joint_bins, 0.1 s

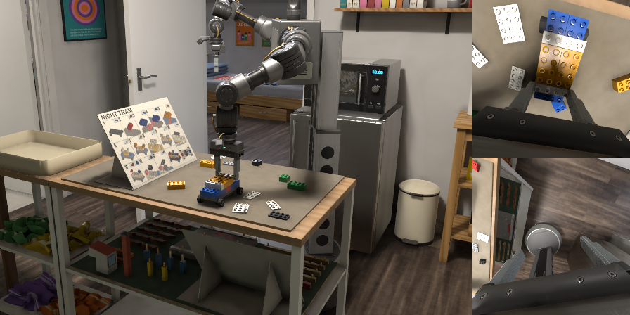R joints 118 35 -99 132 -80 22 -172, 404 -216 351, 0 0 -100, 0 -100 0, 110. L joints 66 81 -92 81 -64 0 -30, 360 659 84, 0 0 -100, 86 -51 0, 63. Torso joints 823. Base. Camera 376 2264 637, -3 -96 -29, -100 3 0

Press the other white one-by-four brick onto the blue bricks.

128 128 128 128 128 128 128 255 127 127 127 126 130 128 128 122 128 128 128 128
